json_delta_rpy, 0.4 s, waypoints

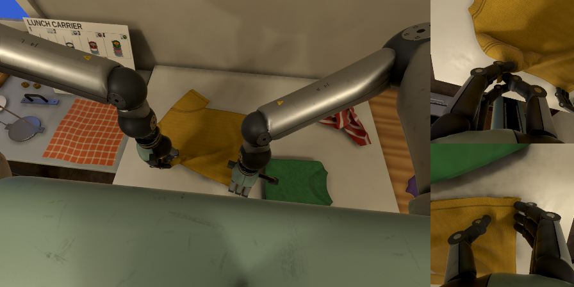R 293 -66 839, -2 2 -100, -97 23 2, 40, tips 0 -29 145, 23 28 146, 0 28 147, -23 28 147. L 314 193 918, -1 0 -100, 25 -97 0, 0, tips 0 8 141, 23 12 140, 0 -8 149, -23 14 139. Base. Head 6 64. Camera 115 7 1495, 43 4 -90, 10 -100 0

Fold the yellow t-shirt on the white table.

{"right": {"position": {"x": 2.0, "y": -0.4, "z": -2.3}, "rotation": {"roll": 0.0, "pitch": 0.6, "yaw": 0.0}, "grip": 0.19, "thumb": {"thumb_x": 0.0, "thumb_y": 9.1, "thumb_z": 0.4}, "index": {"index_x": 0.0, "index_y": -8.3, "index_z": 0.0}, "middle": {"middle_x": 0.0, "middle_y": -9.2, "middle_z": 0.0}, "ring": {"ring_x": 0.0, "ring_y": -9.3, "ring_z": 0.0}}, "left": {"position": {"x": 0.7, "y": -0.1, "z": -0.3}, "thumb": {"thumb_x": 0.0, "thumb_y": -14.9, "thumb_z": -9.3}, "index": {"index_x": 0.0, "index_y": -1.5, "index_z": -0.2}, "middle": {"middle_x": 0.0, "middle_y": 21.0, "middle_z": -10.1}, "ring": {"ring_x": 0.0, "ring_y": 1.2, "ring_z": -0.2}}, "base": {"forward": -0.3, "left": 0.2, "turn_left": 0.0}, "head": {"pan": -0.5, "tilt": -0.3}}
